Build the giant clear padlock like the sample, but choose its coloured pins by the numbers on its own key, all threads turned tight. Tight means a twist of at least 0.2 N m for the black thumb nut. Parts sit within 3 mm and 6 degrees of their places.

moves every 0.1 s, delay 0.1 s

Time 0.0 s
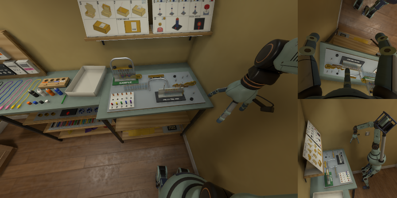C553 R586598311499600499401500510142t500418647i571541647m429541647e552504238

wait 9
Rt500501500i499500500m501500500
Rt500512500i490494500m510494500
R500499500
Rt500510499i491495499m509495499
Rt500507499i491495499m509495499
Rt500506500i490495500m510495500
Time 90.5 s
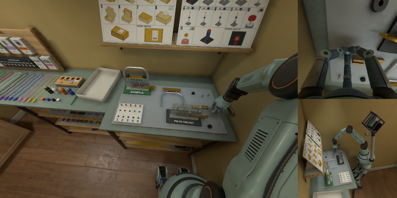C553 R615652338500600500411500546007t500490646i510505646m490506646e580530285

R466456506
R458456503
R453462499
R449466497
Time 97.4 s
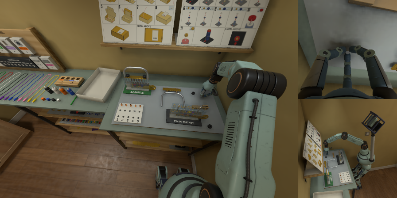C553 R610656378500600500411500546010t500487647i512507647m489507647e580555305

Rt500507497i491495495m509495495
Rt500511495i486492492m514492492
Rt500511494
R500499499t500510495i488493493m512493493
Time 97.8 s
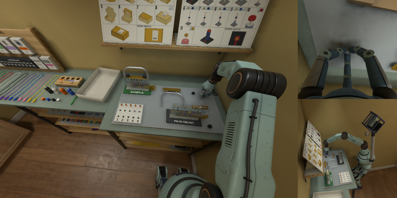C553 R610656378500600500411500546007t500489646i510506646m490506646e580555305

R499491498t500509496i489494494m511494494
R496481496t500508496i490494494m510494494
R486472487
R476466478t500507496i491494495m509494495
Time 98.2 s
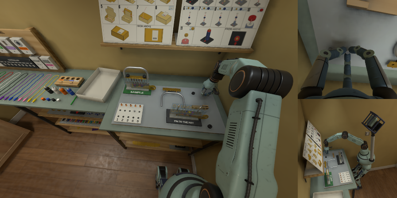C553 R608651376500600500411500546007t500489646i510506646m490506646e579552304

R468463470i491495495m509495495
R463464465
R460465462t500508496i490494494m510494494
R459469462t500510495i488493493m512493493
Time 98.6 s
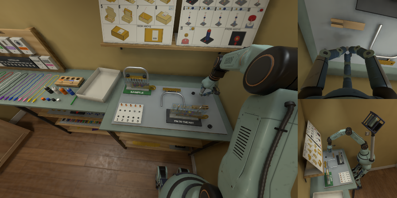C553 R594635363501600501411500546007t500489646i510506646m490506646e571533292

R457471460
R457474459
R457477459
R458481460
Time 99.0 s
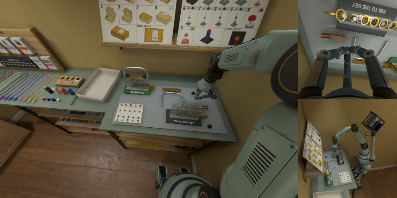C553 R576623345501600501411500546007t500489646i510506646m490506646e560517274

R463487464
R470493470
R482500482
R492506493
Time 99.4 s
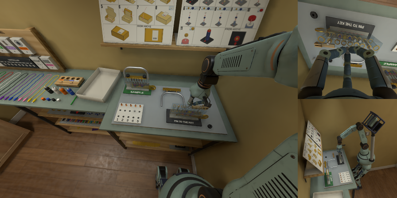C553 R561618331501600501411500546007t500489646i510506646m490506646e555509258

hold
R499502500
hold
hold
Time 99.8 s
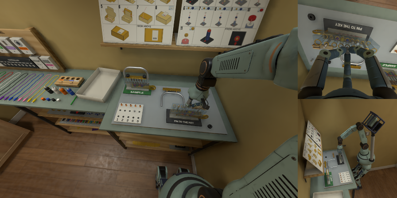C553 R560620330500600500411500546007t500489646i510506646m490506646e554509257

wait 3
R501501500
R501502500
R500503500
R500504500
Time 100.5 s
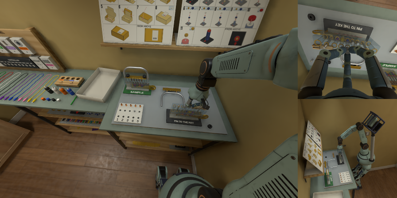C553 R560620330500600500411500546007t500489646i510506646m490506646e554509257

R500505500
R500505500
R501504500
R501504500
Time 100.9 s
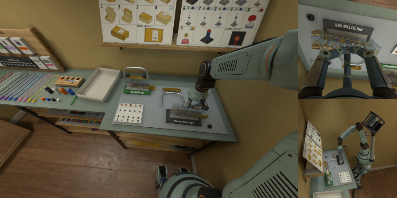C553 R560622329500600500411500546007t500489646i510506646m490506646e554509258

R500503500
hold
hold
R500500500t500507496i492494495m509495495
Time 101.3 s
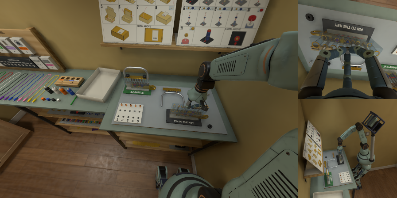C553 R560623330500600500411500546007t500489646i510506646m490506646e554510259

Rt500502499i497498499m503498499
Rt500499500i501501500m499501500
Rt500497500i503502500m497502500
Rt500496500i503502500m497502500
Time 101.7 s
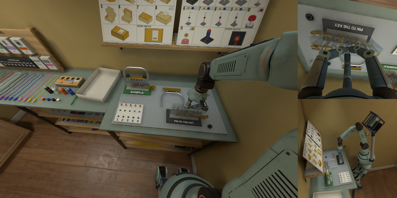C553 R560623330500600500411500546010t500487646i512507647m489506647e554510259

hold
Rm498501500
Rt500499500i501501500m498501500
R500499500t500497500i502501500m497502500
R500494500i502501500
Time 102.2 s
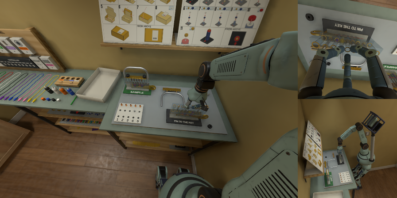C553 R560623330500600500411500546017t500483646i514508647m486508646e554510259

R502488501m498501500
R510492508
R519499516
R530505526
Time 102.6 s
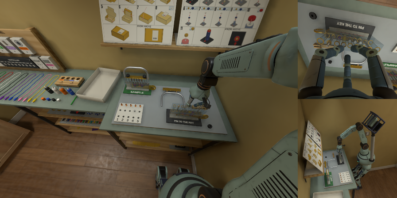C553 R565620333500600500411500546022t500481646i516509647m484510647e555510261

R539509534
R545513537
R547516537
R547519537
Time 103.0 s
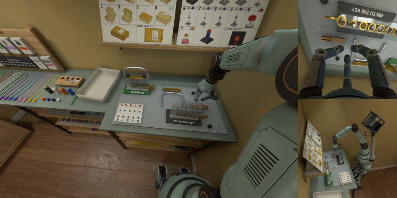C553 R581624347500600499411500546022t500481646i516509647m484510647e560516272

R546521537
R546523537
R546525536
R545527535
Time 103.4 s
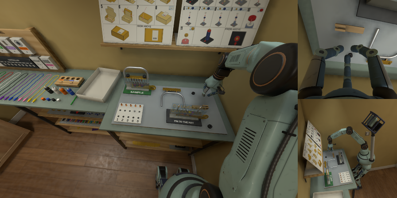C553 R601634363499600499411500546022t500481646i516509647m484510647e571530289

R543527534
R539527530
R532524524
R521519517
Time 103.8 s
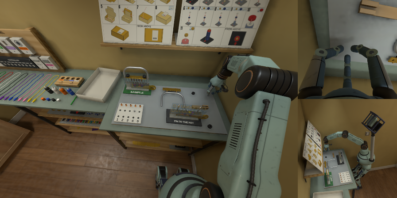C553 R620647377499600499411500546022t500481646i516509647m484510647e585556303

R511513509
R504507504
R501502501
hold
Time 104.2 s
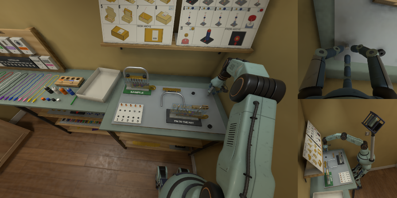C553 R623650380500600500411500546022t500481646i516509647m484510647e587561305

hold
hold
R500506501
R499512501t500505500i496497500m504497500
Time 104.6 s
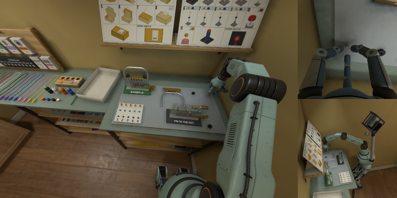C553 R623651380500600500411500546022t500481646i516509647m484510647e587562306

R499514501
R500513501t500505500i495497500m504497500
R500508500t500501500i499500500m501500500
R500502500t500504498i494497497m506497497
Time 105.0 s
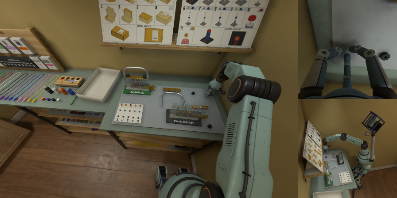C553 R623656380500600500411500546012t500486646i512506647m487507647e587564306

Rt500502500i498499500m503499500
Rt500504499i494497498m505497498
Rt500508496i490494494m510494494
Rt500511494i485492491m514492491
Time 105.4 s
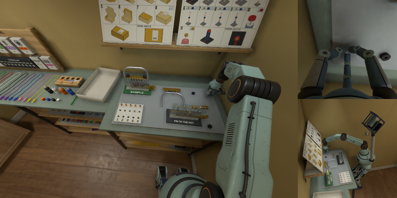C553 R623656380500600500411500546008t500488646i510505646m489506646e587564307

R500499500i486492491
R499492499i487493492
R496483497
R487475489
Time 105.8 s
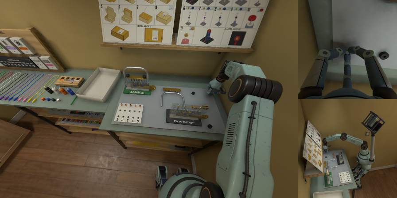C553 R623654380500600500411500546007t500488646i509505646m490506646e587563306

R477469481
R468467474
R462467470
R459469467
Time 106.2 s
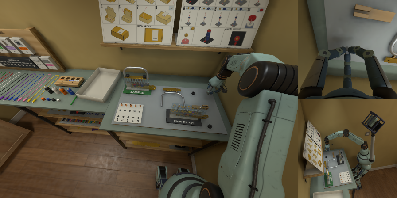C553 R612640371500600501411500546007t500488646i509505646m490506646e580546299

R458471464
R458474463
R457476463
R456478462
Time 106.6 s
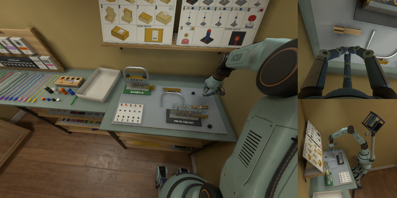C553 R594628355501600501411500546007t500488646i509505646m490506646e569526285

R456480461
R457483461
R460486463
R466490468
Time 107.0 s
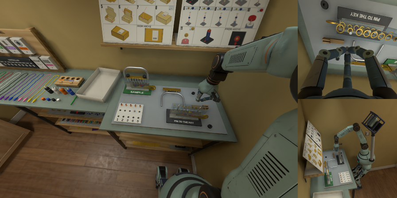C553 R575620338501600501411500546007t500488646i509505646m490506646e559513267

R474495476
R485501486
R494506494
R498506499
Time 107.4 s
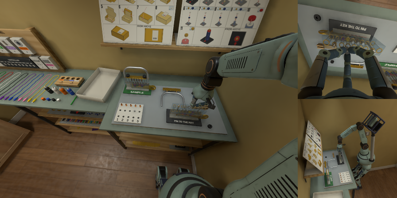C553 R566619329501600501411500546007t500488646i509505646m490506646e555509256

Rm512491492
hold
hold
hold
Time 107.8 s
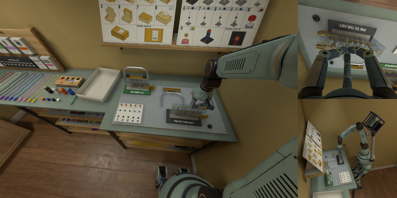C553 R565620329500600500411500546007t500488646i509505646m490506646e555509257

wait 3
R500501501
R500503501
R500505500
R500505500
R500504500
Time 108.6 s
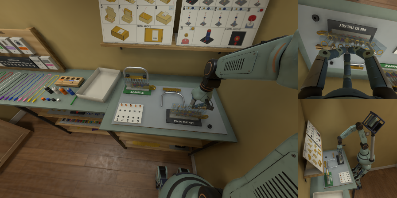C553 R565621329500600500411500546007t500488646i509505646m490506646e555509258

R500504500
R500504500
R500503500
hold
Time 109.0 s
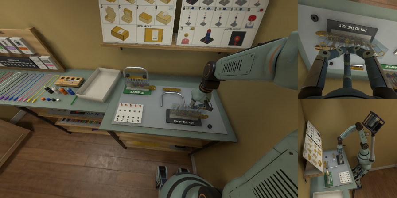C553 R565623329500600500411500546007t500488646i509505646m490506646e555510259

hold
hold
Rt500505497i494496496m507496496
Rt500499500i499500500m501500500
Rt500498500i502501500m498501500
